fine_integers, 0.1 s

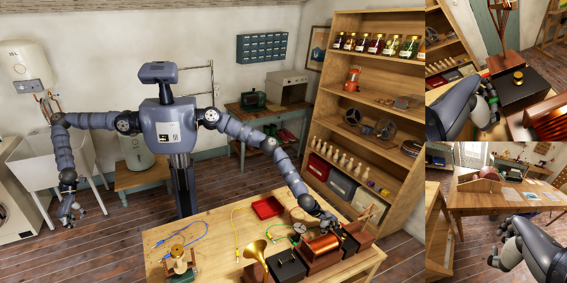R 440 -400 1002, 10 35 -93, 97 -26 0, 14, tips 17 26 106, 18 67 108, 6 44 74, -10 40 66, -21 39 60. L 468 765 889, 35 13 -93, 35 -94 0, 4, tips 11 -34 105, 18 -60 109, 7 -45 63, -10 -43 56, -22 -42 51. Base. Camera 1118 237 1798, -86 -1 -50, 1 100 -4
44045,-39985,100185,-22913,-17624,-4283,1398,1719,2641,10620,1759,6724,10782,619,4355,7430,-977,4047,6599,-2148,3908,5968,46758,76520,88873,-29721,-5332,-5768,387,1100,-3359,10521,1829,-5985,10898,662,-4508,6271,-973,-4288,5591,-2207,-4196,5082,0,0,0

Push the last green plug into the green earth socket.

43991,-39958,100207,-22909,-17625,-4289,1424,1714,2636,10620,1758,6775,10707,619,4358,7444,-980,4052,6650,-2127,3909,5978,46406,76588,88853,-29765,-5377,-5671,1247,1400,-2559,10720,1729,-6685,10798,662,-4408,6771,-973,-4088,5991,-2107,-3996,5482,-9,0,3
